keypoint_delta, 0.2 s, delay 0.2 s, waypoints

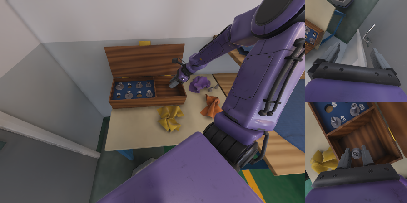R 126 480 487, -48 87 12, 24 0 97, 34. L -519 124 103, 0 100 0, -85 0 -52, 94. Base. Head -31 54. Camera 615, 0 81 58, 100 0 0

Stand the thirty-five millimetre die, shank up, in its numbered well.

R436500492506501522487501458 L500500500 B500500501 E504500
